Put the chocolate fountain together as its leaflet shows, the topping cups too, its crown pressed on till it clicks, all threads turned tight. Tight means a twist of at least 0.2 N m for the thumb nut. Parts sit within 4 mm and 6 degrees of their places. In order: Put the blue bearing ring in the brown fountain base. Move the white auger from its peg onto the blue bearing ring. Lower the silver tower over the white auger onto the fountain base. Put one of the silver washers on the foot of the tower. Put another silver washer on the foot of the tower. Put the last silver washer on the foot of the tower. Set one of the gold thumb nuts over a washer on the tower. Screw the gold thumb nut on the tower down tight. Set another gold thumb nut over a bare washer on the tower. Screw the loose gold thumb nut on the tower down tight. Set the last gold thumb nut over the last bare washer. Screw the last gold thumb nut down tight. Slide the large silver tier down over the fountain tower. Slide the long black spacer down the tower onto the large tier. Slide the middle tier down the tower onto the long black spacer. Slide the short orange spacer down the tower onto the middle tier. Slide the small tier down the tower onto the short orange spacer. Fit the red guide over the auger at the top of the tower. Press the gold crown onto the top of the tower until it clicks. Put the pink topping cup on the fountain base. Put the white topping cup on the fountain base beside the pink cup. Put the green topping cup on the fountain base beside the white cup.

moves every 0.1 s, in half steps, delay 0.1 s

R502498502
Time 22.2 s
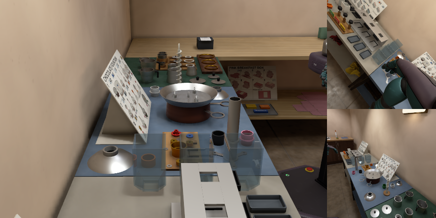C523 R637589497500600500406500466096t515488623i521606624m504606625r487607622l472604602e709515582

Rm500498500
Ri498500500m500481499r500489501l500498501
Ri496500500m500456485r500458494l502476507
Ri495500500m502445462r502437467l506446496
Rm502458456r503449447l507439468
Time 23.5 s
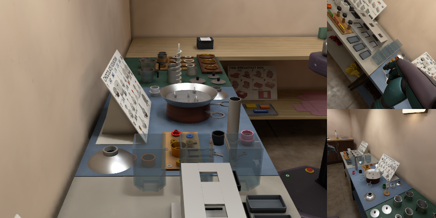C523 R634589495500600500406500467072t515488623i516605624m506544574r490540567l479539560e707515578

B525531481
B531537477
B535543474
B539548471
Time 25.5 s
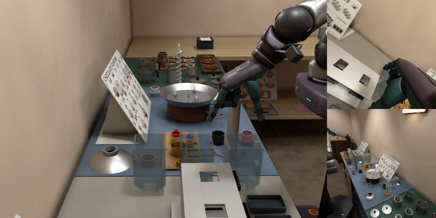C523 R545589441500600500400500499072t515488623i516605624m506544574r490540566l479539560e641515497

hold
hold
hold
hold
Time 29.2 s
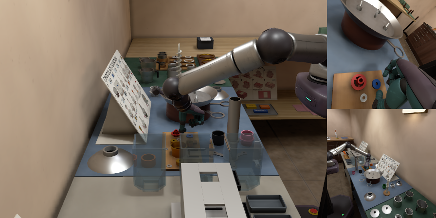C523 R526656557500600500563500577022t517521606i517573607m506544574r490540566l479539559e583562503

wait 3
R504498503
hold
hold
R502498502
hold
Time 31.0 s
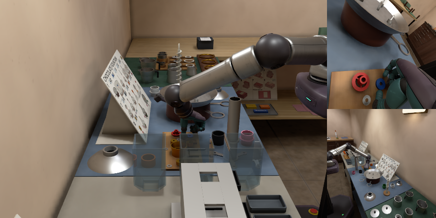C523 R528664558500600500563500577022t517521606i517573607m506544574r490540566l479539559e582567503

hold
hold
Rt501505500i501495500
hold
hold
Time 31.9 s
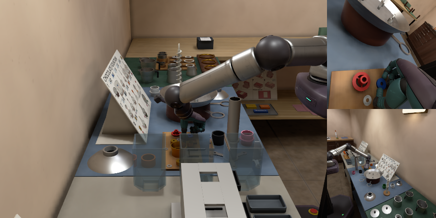C523 R528664558500600500563500577014t517526606i517566608m506544574r490540566l479539559e582567503

Rt500501499i500498499m500500499r500500499l500500499
Rt500502499i501497499m500500497r500500497l501500497
Rt500503499
Rt500504499i500496499m500500497r500500497
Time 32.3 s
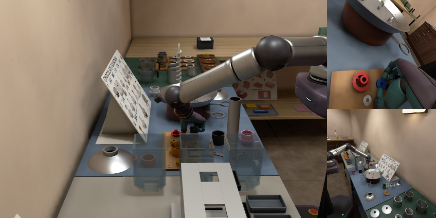C523 R528664558500600500563500577013t517527606i518565608m506544572r490540564l479539558e582567503

Rm500500497r500500497l500500498
Rm500500497r500500497l500500498
Ri501495498m500500497r500500497l500500498
Rm500500497r500501497l500501498
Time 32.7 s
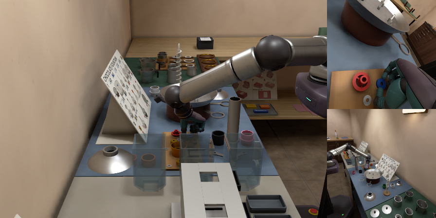C523 R528664558500600500563500577012t517527607i517565608m506544569r490540561l479539555e582567503

R502498502
R502490502m500500497l500501498
R504474503m500501498r500501499l500501499
R504454503
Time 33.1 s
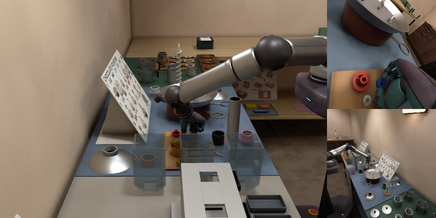C523 R528664558500600500563500577012t517527607i518565608m506544566r490541559l479540553e582567503

R503430507
R501404518500502500500r499501499
R501388537500506500500
R501382559500512500500
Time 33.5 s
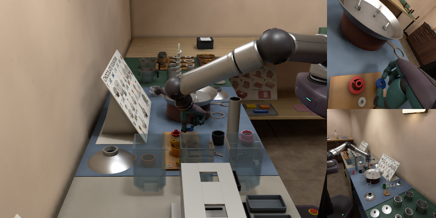C523 R528654559500600500563500577013t517527607i518565608m506545564r490542558l478541552e583561503

R503388584500518500500
R505400605500522500500
R506418621500526500500
R508436630500528500500e461486576
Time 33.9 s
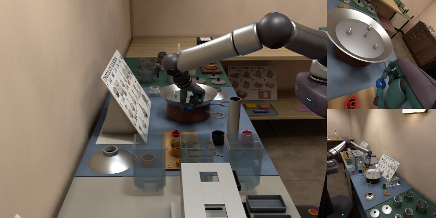C523 R528637570500600500570500572013t517527607i518565608m506545564r490542557l478541552e582551509

R511454638500528500500e455498585
R512468643500528500500e454508591
R512482643500526500500e453516599
R511496638500524500500e457522600
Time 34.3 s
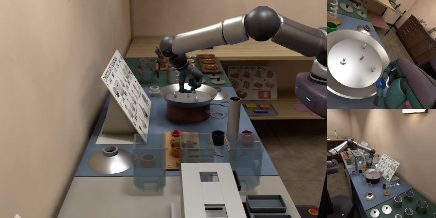C523 R529628591500600500580500561013t517527607i518565608m506545564r490542557l478541552e576549521

R510514620500518500500e463528591
R507530591500512500500e470532572
R505542558e477534549
R503548529e485532526
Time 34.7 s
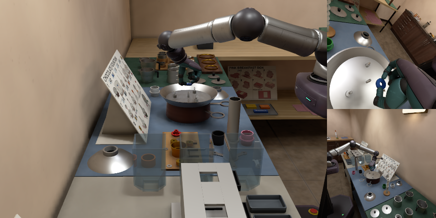C523 R530630612500600500586500551013t517527607i518565608m506545564r490542557l478541552e569554538

R502542513e490526512
Re495516503
hold
hold
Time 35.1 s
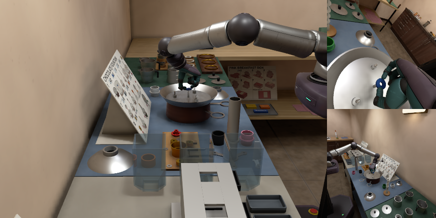C523 R530636614500600500586500550013t517527607i518565608m506545564r490542557l478541552e567557539

hold
hold
R502500500
hold
R504500499500502500500
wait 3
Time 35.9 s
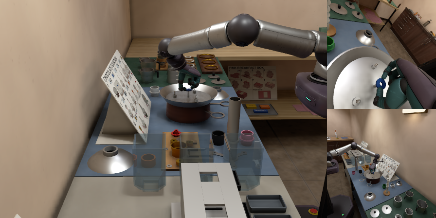C523 R530636614500600500587500550013t517527607i518565608m506545564r490542557l478541552e567557539

hold
R502500500506500503500
R502502500511500506500
R502502500515500507500
R502502500513500507500
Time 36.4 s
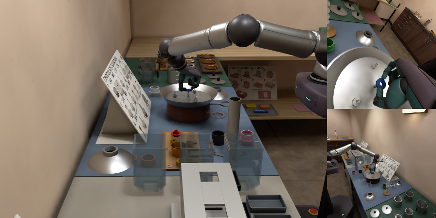C523 R530637614499600503587500550013t517527607i518565608m506545564r490542557l478541552e568557538

R502502500509500504500
R502504500506500503500
R502508500
R502516500
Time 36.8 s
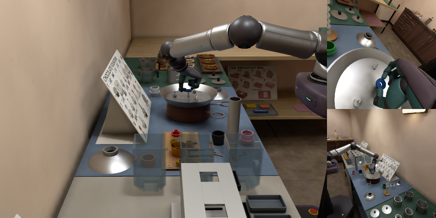C523 R530637614496600508587499550013t517527607i518565608m506545564r490542557l478541552e568558534

R502526500
R502534500
R502534500
R502530500
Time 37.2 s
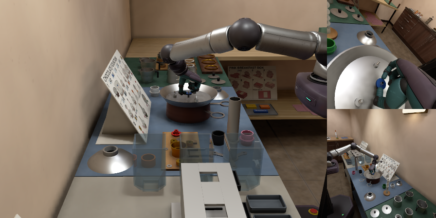C523 R530642614496600509587499550013t517527607i518565608m506545564r490542557l478541552e568561534

hold
R502510500
hold
hold
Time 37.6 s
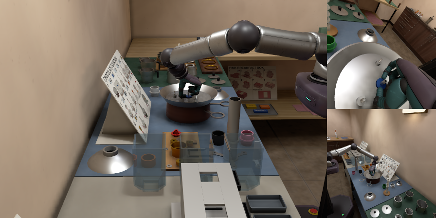C523 R530644614496600509587499550013t517527607i518565608m506545564r490542557l478541552e567562535

Rt500501499i500498499
Rt499500500i500499500
Rt500498500i500502500
Rt500495500i500504500
Rt499494500i499507500m500499502r500500502l500500502
Rt499497500i499505500m500499505r500500503l500500503
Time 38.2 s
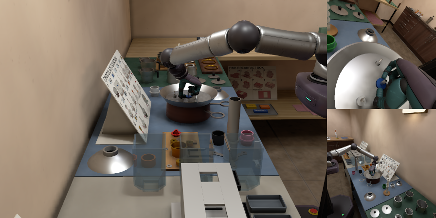C523 R530645614496600509587499550017t517524607i517568608m506545564r490542558l478541552e567562535

Rt500499500m500499507r500499504l500500503
Rm500500506r500500504l501498504
R502490502m500500505
R502478502r500500502l501499503
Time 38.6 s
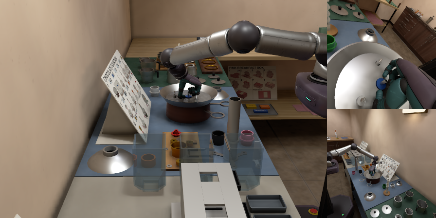C523 R530645614496600509587499550021t517522607i517572608m506543572r490541562l478540557e567562535

R502460502r500500502
R504444501
R504430501r500499501l500500501
R502420500r500499501
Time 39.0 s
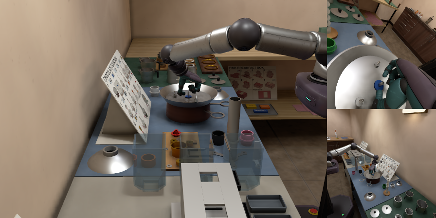C523 R530638614496600509587499549021t517522607i517572608m506543574r490542565l479539559e568558534

R502424500500500502500
R502432500
R502450502r500500501
hold
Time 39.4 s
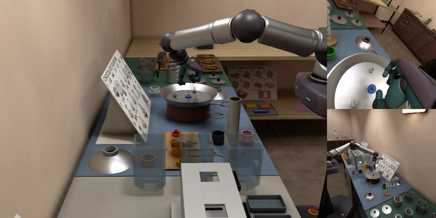C523 R530627614495600509587500550021t517522607i517572608m506543574r490541565l478539560e570551534

R502488500
hold
hold
hold
Rt500498504i500503506m500500505
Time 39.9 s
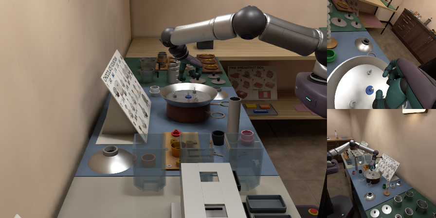C523 R530625614495600509587500549021t517522607i517572608m506543574r490541566l478539560e571551534

Rt501490513i501514515m499505523
Rt500477517i503526516m499527543
Rt499471512i506525510m500552544
Rt498476504i506518502m501555527
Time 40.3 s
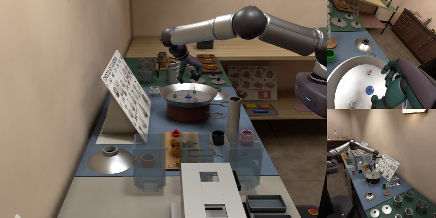C523 R530625614495600509587500549067t517501624i519598625m505567618r490541566l478539560e571551534

Rm501535507
Rt499496499i502503499m501517500
hold
R503498505t499506501i501495500m500493500
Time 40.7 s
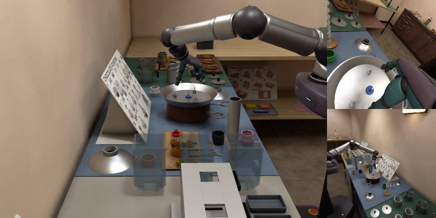C523 R530625614495600509587500549096t515488623i523604625m506605626r490541566l478539560e571551534

R506496520502498502500t500511501i500489500m500489499e498506502
R511494541506496503500t500513501i500490500m500489500
R515496572511492506500t500512500m500488500
R520500601515488509500t500511500i500492499m500489500
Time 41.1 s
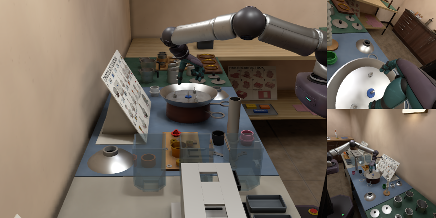C523 R531624619494599511586500551075t515502625i523592626m506592625r490541566l478539560e570551534

R523508624518486512500t500505500i500498500m500497500r500500499
R523516637520482514500t501518499i500490500m500492499r500500498l501500498
R522526641521482516500t500502500i500499500m500499500r500499500l501500500
R518534640521480516500t501516499i500491500m500490499r500500499l500500499
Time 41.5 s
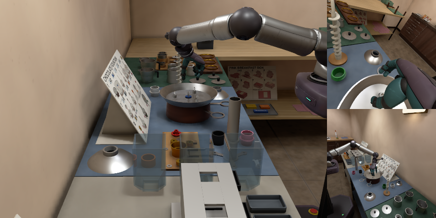C523 R534626640486597519581500558053t516516624i523584626m506583625r490540565l479539559e568553541

R516542639521482516500t499494500i501500500m500501501r500500501l500500501
R513550637519482516500
R509558636517482515500
R502564629516484513500t500496500i500501500m500502500
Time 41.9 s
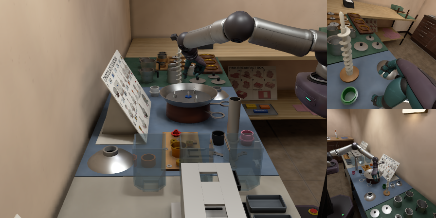C523 R535634662476593527575501566057t515511624i524584626m506583626r490540566l479539559e566558552

R491566612512488510500
R481566590509492508500
R475558567505494505500
R475548546
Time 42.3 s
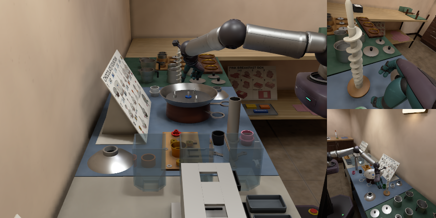C523 R533643677470591530571500570059t515510624i524584626m506584626r490540566l479539559e564565563

R483532525
hold
hold
hold
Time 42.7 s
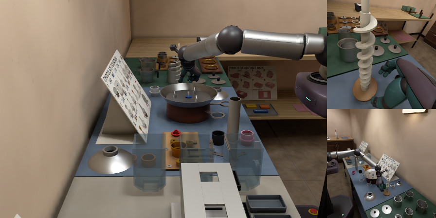C523 R530648682469590531571500571059t515510624i524584626m506584626r490540566l479539559e564572569

hold
hold
hold
R500496498
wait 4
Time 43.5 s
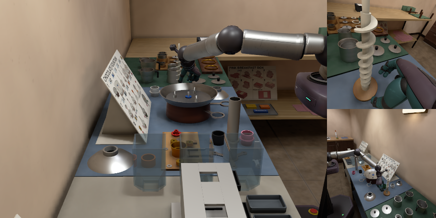C523 R530648681469590531571500571059t515510624i524584626m506584626r490540566l479539559e564572569

R497506506t500506500i500495500m500495500
R490514512
R482526521i500495500m500495500
R477534526t500504500i500495500m500495500
R474538528t500504500i500495500m500495500
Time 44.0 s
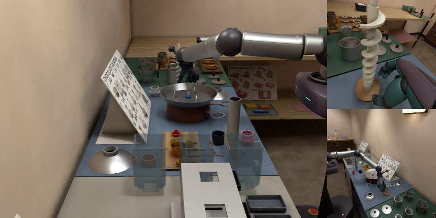C523 R528650684469590531571500571048t515516624i524579626m506579626r490540566l479539559e565574572

R476538528i500494500m500494500
R479530523t500504500i500494500m500494500
R486520518t500504500i500494500m500494500
R492512509t500504500i500494500m500494500
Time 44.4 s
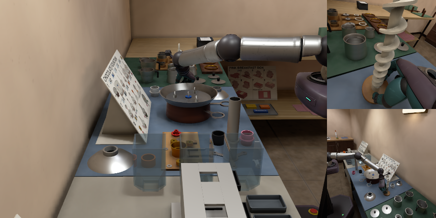C523 R524656688469590531571500571037t515520624i524571626m506571626r490540566l479539559e566581579

Rt500504500i500494500m500494500
Rt500504500i500494500m500494500
Rt500505500i500494500m500494500
Rt500505500i500494500m500494500
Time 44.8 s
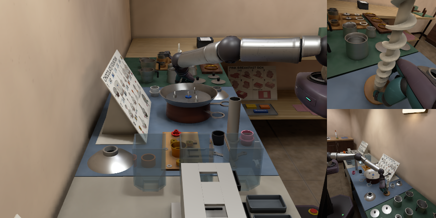C523 R523657689469590531571500571023t515525625i524563626m506563626r490540566l479539559e567583581

Rt500502500i499493500m500494500
Rt500505499i499497499m500498499
Rt501512497i499495498m500496498r500500498l500500498
Rt501519494i498493496m500494496r500500497l501500497
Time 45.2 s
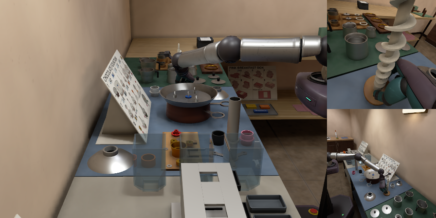C523 R523657689469590531571500571021t515526625i524561626m506561626r490540566l479539559e567583581

Rt501513497i499494498m500495498
Rr500500497l501501497
Rr500500497
Rm499494498l500500498
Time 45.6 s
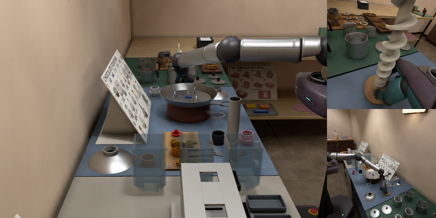C523 R523657689469590531570500571020t515527624i524561626m507562625r490540562l479540555e567583581

Rr500500497l500500498
R502490500
R502474500m500495498r500501497l500501498
R500454498
R501438496
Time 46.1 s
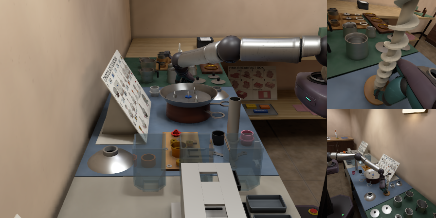C523 R523656689469590531571500571020t515527624i524561626m506561625r490541558l478541553e567581581

R501424482r500501498l500501498e492456468
R503414460
R505408430
R510410406r499502499
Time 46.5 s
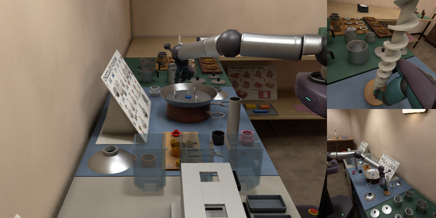C523 R523646687469590531570500571020t515527624i524561626m506562626r490542556l478542551e566576577

R513418386
R517428375500502500500t501514496i498493497m500494497
R519440367t502515496i498492497m500493497
R520450363t502517495i498491497
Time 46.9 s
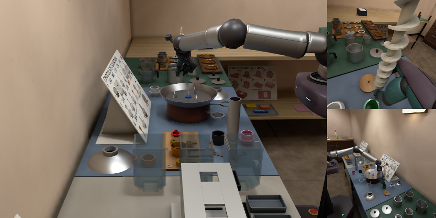C523 R525632668468590531571501571020t515527624i524561625m506562625r490543555l478542551e565561554

R520458361
R518464359
R518470359m499492496
R517478357
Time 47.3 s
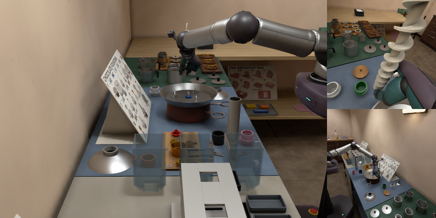C523 R527625646468590531571501571019t515527624i524561626m507562625r489543555l478542551e570553533

R514486360
R512496362e549500389
R510508380
R507522408
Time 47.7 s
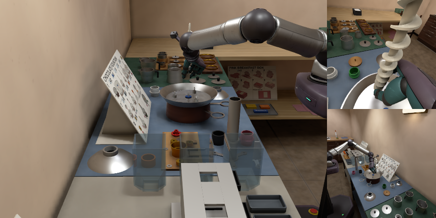C523 R529623626469590531571500571019t515527624i523561626m506562625r489543555l478542551e576551520

R505534442t501514496i499492497m500494497
R504544470t501511497i499493498m500495498
R502540490
R502526498i499494498
